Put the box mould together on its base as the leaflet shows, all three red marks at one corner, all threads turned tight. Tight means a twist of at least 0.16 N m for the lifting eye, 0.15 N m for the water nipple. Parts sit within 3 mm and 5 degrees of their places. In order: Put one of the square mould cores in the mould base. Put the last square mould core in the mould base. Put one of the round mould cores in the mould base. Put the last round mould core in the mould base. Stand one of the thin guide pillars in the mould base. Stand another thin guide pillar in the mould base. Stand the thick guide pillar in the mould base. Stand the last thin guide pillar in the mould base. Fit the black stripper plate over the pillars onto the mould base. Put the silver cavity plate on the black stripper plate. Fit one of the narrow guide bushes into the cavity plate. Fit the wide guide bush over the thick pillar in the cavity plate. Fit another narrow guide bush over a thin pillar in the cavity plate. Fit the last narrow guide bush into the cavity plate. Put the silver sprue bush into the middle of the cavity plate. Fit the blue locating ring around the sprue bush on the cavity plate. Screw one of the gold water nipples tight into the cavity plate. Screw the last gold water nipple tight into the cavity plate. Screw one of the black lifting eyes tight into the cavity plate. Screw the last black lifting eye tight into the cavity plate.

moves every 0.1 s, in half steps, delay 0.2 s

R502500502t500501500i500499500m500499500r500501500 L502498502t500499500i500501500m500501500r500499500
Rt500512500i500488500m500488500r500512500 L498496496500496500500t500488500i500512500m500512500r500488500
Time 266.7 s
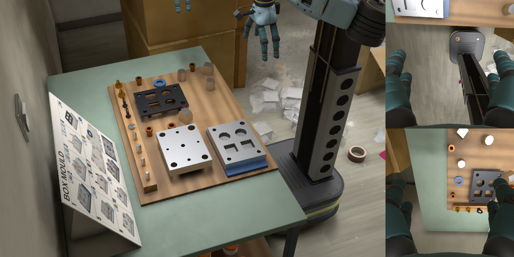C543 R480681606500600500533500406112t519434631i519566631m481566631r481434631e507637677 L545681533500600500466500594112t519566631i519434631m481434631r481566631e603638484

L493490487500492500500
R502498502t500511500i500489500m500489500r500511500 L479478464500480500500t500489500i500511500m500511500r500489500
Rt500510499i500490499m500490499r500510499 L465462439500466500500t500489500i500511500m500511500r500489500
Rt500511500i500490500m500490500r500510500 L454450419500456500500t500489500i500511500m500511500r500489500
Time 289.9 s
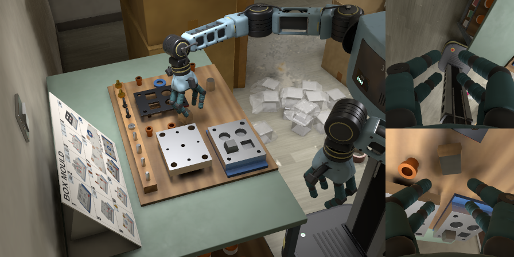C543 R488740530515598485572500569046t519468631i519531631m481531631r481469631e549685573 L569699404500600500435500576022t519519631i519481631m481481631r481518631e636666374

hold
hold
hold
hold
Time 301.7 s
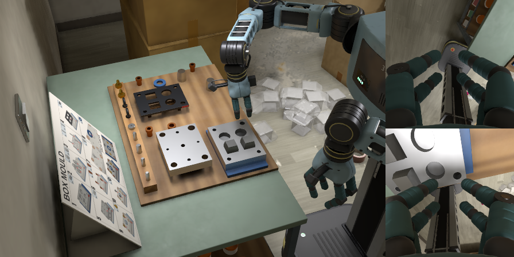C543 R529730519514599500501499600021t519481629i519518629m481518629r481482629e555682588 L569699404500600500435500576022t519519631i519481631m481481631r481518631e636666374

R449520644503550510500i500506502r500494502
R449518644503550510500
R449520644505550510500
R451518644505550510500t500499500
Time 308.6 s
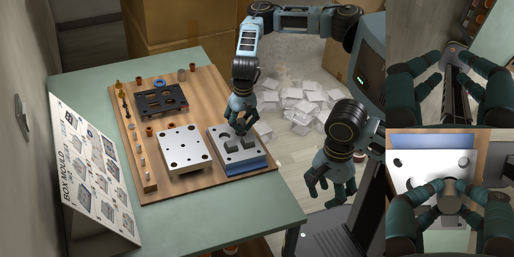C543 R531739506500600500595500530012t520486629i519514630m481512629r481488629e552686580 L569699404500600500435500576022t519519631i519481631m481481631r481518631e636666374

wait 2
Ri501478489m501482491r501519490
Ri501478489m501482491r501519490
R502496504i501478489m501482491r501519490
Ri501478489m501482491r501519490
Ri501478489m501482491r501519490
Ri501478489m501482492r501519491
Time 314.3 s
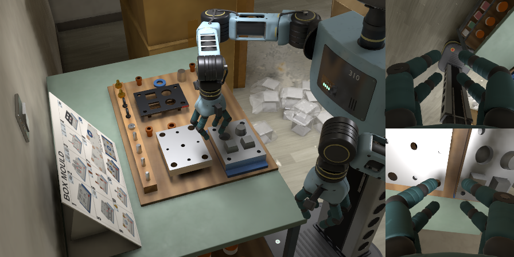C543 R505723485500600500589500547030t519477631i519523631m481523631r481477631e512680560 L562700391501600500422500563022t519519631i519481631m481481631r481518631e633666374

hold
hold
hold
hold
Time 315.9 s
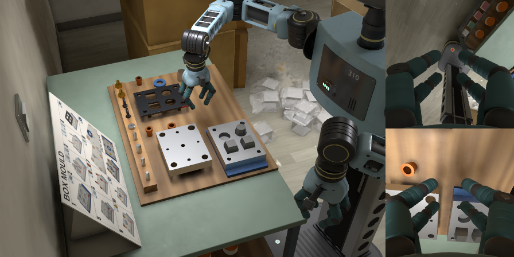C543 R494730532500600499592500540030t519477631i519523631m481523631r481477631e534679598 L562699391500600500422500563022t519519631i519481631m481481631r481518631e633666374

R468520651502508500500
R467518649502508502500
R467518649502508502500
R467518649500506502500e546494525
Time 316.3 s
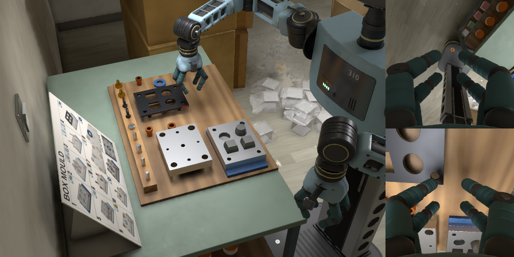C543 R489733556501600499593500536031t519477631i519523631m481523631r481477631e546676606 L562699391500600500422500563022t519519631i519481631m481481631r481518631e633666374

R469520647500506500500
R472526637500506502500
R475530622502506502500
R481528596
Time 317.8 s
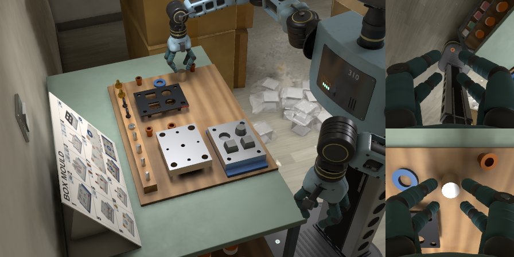C543 R480742594500600500595500531031t519476631i519523631m481523631r481477631e554675610 L562699391500600500422500563022t519519631i519481631m481481631r481518631e633666374

hold
hold
hold
R504512500500502500500
R506526500
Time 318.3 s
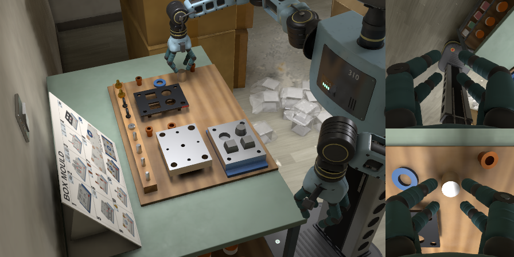C543 R480742594500600500595500531031t519476631i519523631m481523631r481477631e554675610 L562699391500600500422500563022t519519631i519481631m481481631r481518631e633666374

R506540500
R506544500
R504540500
R504532500
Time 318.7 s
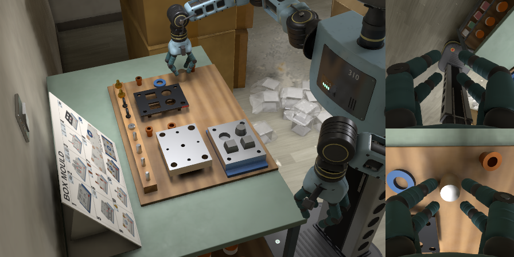C543 R481747594500600500595500530031t519476631i519523631m481523631r481477631e554675610 L562699391500600500422500563022t519519631i519481631m481481631r481518631e633666374

R502520500
hold
hold
Rt500506500i500494500m500495500r500506500
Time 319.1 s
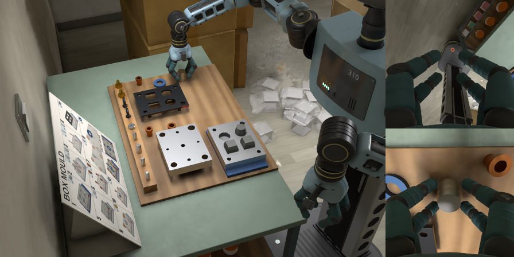C543 R481751594500600500595500530031t519476631i519523631m481523631r481477631e553676610 L562699391500600500422500563022t519519631i519481631m481481631r481518631e633666374

Rt500512500i500488500m500488500r500512500
hold
Rt500503499i500495499m500495499r500505499
Rt500506497i500488495m500490496r500510496
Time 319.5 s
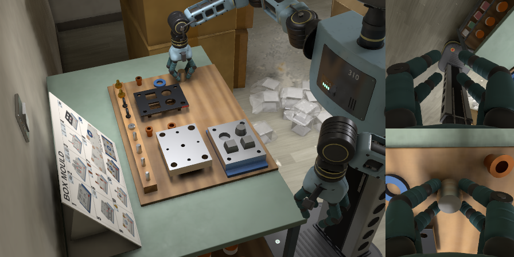C543 R481751594500600500595500530015t519485632i519516632m481516631r481484631e553676610 L562699391500600500422500563022t519519631i519481631m481481631r481518631e633666374

Rt499511494i500482491m500484492r500516492
Ri500483492
Rt499509496
Rm500486494
hold
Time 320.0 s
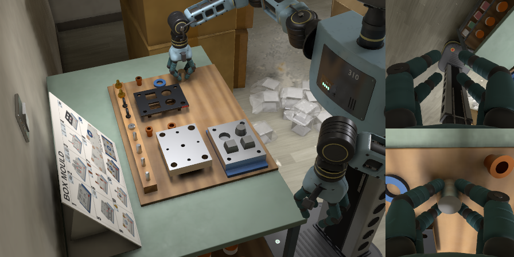C543 R480752594500600500595500530012t519486630i519514630m481514630r481486630e553676610 L562699392500600500422500563022t519519631i519481631m481481631r481518631e633666374

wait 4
R504494498
hold
hold
hold
R504482498
R506468494
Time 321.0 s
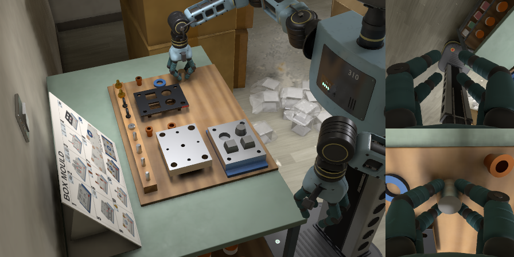C543 R481751593500600500595500531012t519486630i519514630m481514630r481486630e553676610 L562699392500600500422500563022t519519631i519481631m481481631r481518631e633666374

R512454477
R521450456t500509496m500485493r500516492
R532452427t500511495i500481491m500482491r500518491
R543460404t500513495i500479490m500480490r500521490e506504504
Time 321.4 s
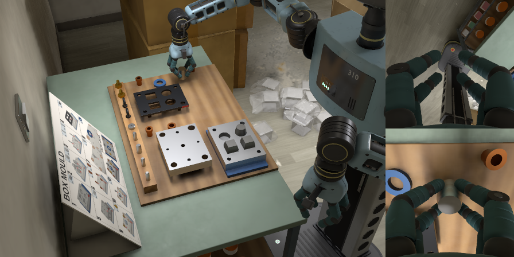C543 R482746591499600500595501530012t519486630i519514630m481514630r481486630e555675610 L562699392501600500422500563022t519519631i519481631m481481631r481518631e633666374

R549470382t499513495i500478489m500479489r500521489
R554478369t499512495r500522489
R557482361
R559482359
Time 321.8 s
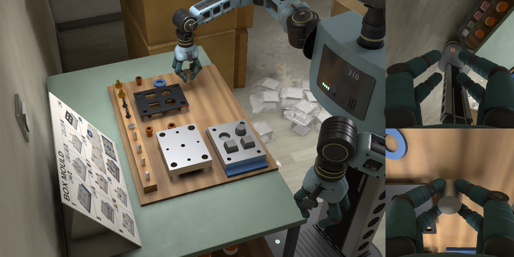C543 R489741574499600500595501530009t520488629i519513630m481513629r481487630e555675610 L562699391501600500422500563022t519519631i519481631m481481631r481518631e633666374

R559482359
R559482359498502498500
R559484359
R561484359
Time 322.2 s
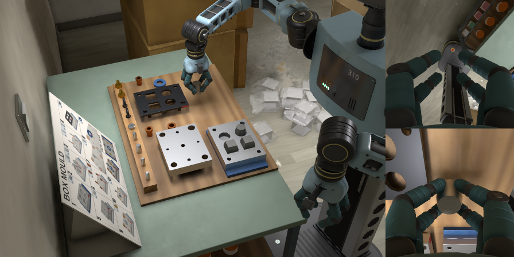C543 R497738551499600501595501530009t520488629i519513630m481513629r481487630e549676608 L562699391501600500422500563022t519519631i519481631m481481631r481518631e633666374

R561484359
R559484359
R559484361e405522413
R558486365
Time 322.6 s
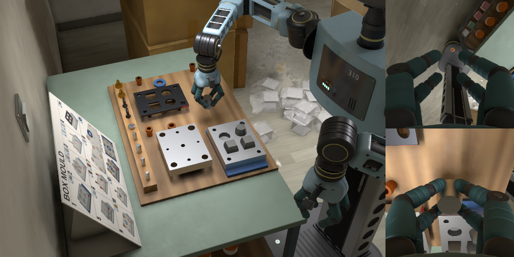C543 R507736529500600500596500529009t520488629i519513630m481513629r481487630e536680599 L562699391500600500422500563022t519519631i519481631m481481631r481518631e633666374

R551496380
R544508398
R532518425
R524520452
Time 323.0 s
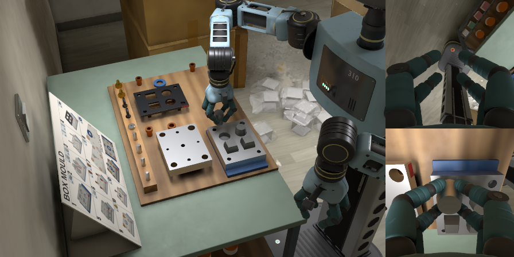C543 R515735508500600500596500529009t520488629i519513630m481513629r481487630e522683584 L562699391500600500422500563022t519519631i519481631m481481631r481518631e633666374

R514514475
hold
hold
hold
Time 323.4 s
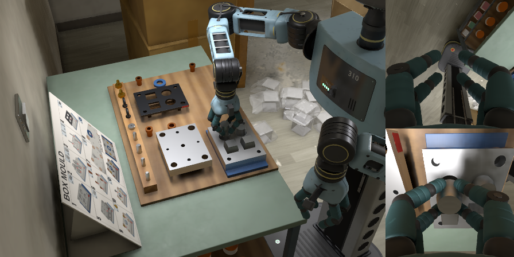C543 R517738502500600500596500529009t520488629i519513630m481513629r481487630e519685578 L562699391500600500422500563022t519519631i519481631m481481631r481518631e633666374

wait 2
R502498502
R500500504
hold
R500500504
hold
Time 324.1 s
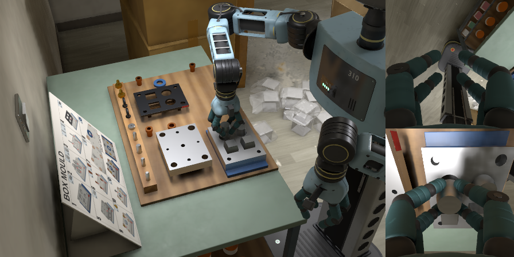C543 R517739502500600500596500530009t520488629i519513630m481513629r481487630e519685579 L562699391500600500422500563022t519519631i519481631m481481631r481518631e633666374

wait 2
R502500502
R502504502
R502508502500500502500
R502512502
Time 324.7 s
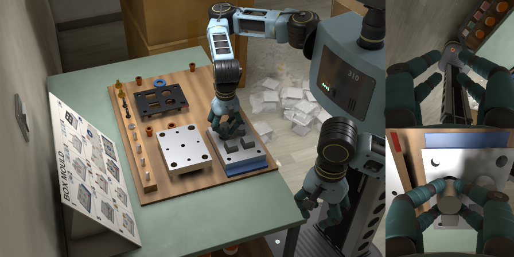C543 R517739502500600500596500530009t520488629i519513630m481513629r481487630e519686579 L562699391500600500422500563022t519519631i519481631m481481631r481518631e633666374

R502512502
R502512502
R502512502
R502512502
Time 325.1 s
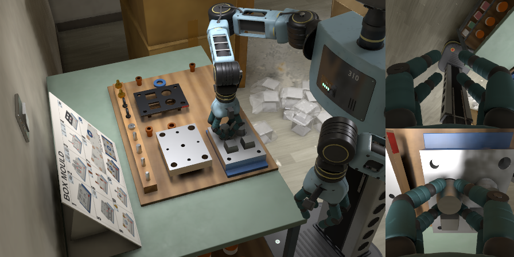C543 R517742502499600500596501530009t520488629i519513630m481513629r481487630e519686579 L562699391500600500422500563022t519519631i519481631m481481631r481518631e633666374

R502514502m500480490r500521489
R502510502t499508496i500483492m500485493r500517492
Rt499499500i500495498m500496499r500505498
Rt499492502i500506501m500507502r500494501
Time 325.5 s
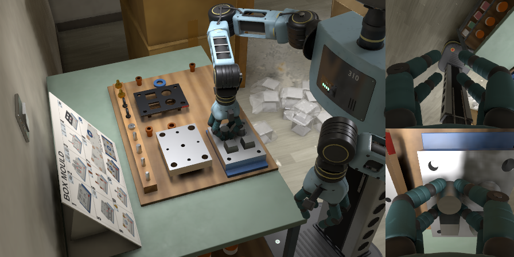C543 R517744502499600500596501530009t520488629i519513630m481513629r481487630e520687579 L562699391500600500422500563022t519519631i519481631m481481631r481518631e633666374

Rt499491502i500509501m500509502r500492501
Rt499491502i500510501m500510502r500492501
Rt499495501i500508501m500508501r500493501
Rt499499500i500503500m500506500r500498500
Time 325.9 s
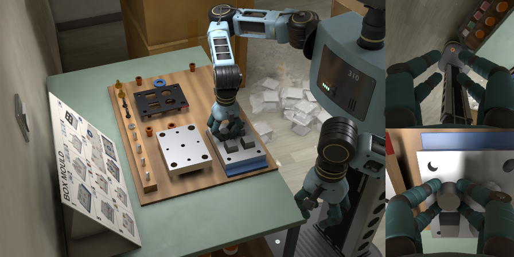C543 R517744502499600500596501530024t519479631i519520631m481519631r481480631e520687579 L562699391500600500422500563022t519519631i519481631m481481631r481518631e633666374

Rt500501500i500499500m500505500
Ri500499500
Rr500501500
Ri500499500m500498500
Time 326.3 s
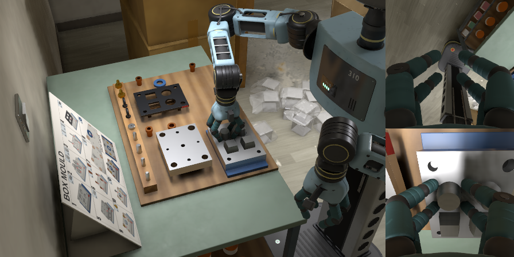C543 R517744502499600500596501530028t519478631i519522631m481525631r481478631e520687579 L562699391500600500422500563022t519519631i519481631m481481631r481518631e633666374

Rm500497500
Rm500496500
Rt500501499i500499500
R500496502m500497500
R500484502
R498468498m500499500
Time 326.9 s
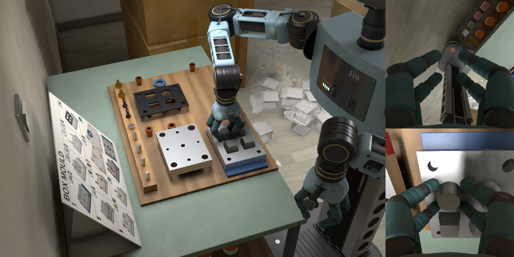C543 R517744502499600500596501530026t519479631i519521631m481521631r481478631e520687579 L562699391500600500422500563022t519519631i519481631m481481631r481518631e633666374

R496446494500502500500t500499501m500501500
R483434485498506498500t500501500i500498499m500498499r500503499
R464436471494510498500t500505499i500492498m500491498r500509498
R440448452490516497500t500502499i500497499m500497499r500503499
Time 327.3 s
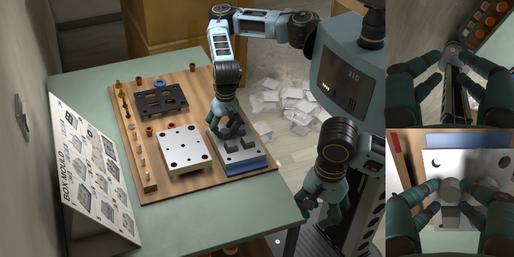C543 R516737501499600499596501528026t519479631i519521631m481521631r481479631e519685578 L562699391500600500422500563022t519519631i519481631m481481631r481518631e633666374

R415466434486520497500t500505499i500491498m500492498r500508498e476488448
R393480420482526495500t500498501i500503501m500504501r500497501
R381490411480530498500
R374496407478532500500
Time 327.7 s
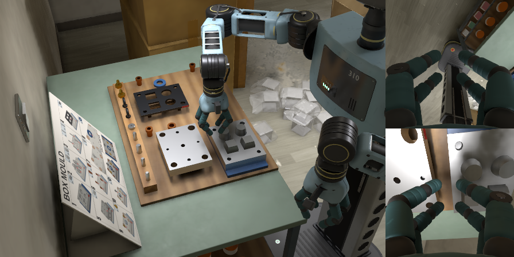C543 R504730492502600493598500519015t519483630i519514629m481514629r481485630e515683571 L562699391500600500422500563022t519519631i519481631m481481631r481518631e633666374

R372498406478532502500i500503501
R372498406476532502500
R372498404476532504500
R376502407476532504500
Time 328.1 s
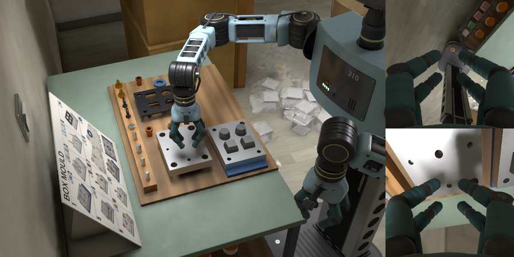C543 R483730476502598482600499501023t519480631i519519631m481519631r481481631e512684557 L562699391500600500422500563022t519519631i519481631m481481631r481518631e633666374

R385508415478530506500
R402514427483526507500
R426516446487520507500
R449514464490514507500
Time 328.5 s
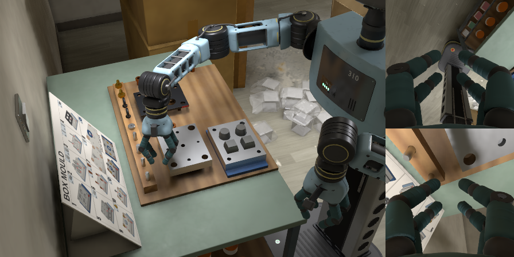C543 R464731461498596471599498485023t519480631i519519631m481519631r481481631e511685539 L562699391500600500422500563022t519519631i519481631m481481631r481518631e633666374

R473510482
R487504493496504504500
hold
R500500502498502502500
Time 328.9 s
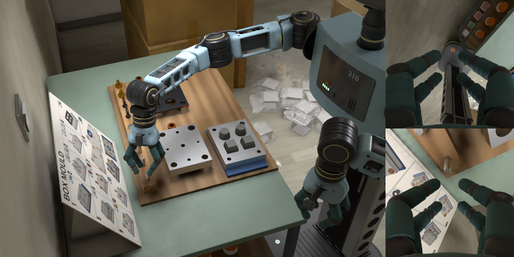C543 R458733456494594467598499480023t519480631i519519631m481519631r481481631e512685532 L562699391500600500422500563022t519519631i519481631m481481631r481518631e633666374

hold
hold
R502512504
R502528504
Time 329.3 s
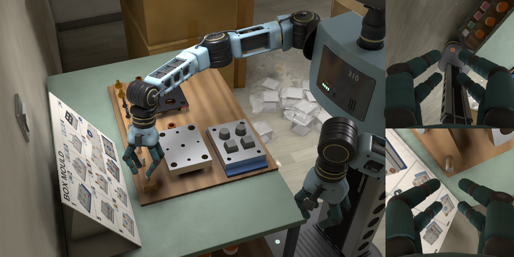C543 R457733456493594467598500479023t519480631i519519631m481519631r481481631e512685532 L562699391500600500422500563022t519519631i519481631m481481631r481518631e633666374

R502542504
R502546504
R502542504
R502532504
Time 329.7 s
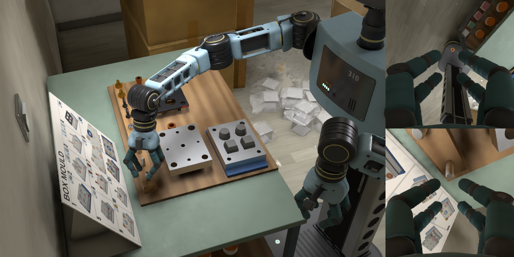C543 R457738457493594467598500479023t519480631i519519631m481519631r481481631e513687532 L562699391500600500422500563022t519519631i519481631m481481631r481518631e633666374

R502520502
hold
R502502502
Rt500505500i500495500m500496500r500504500
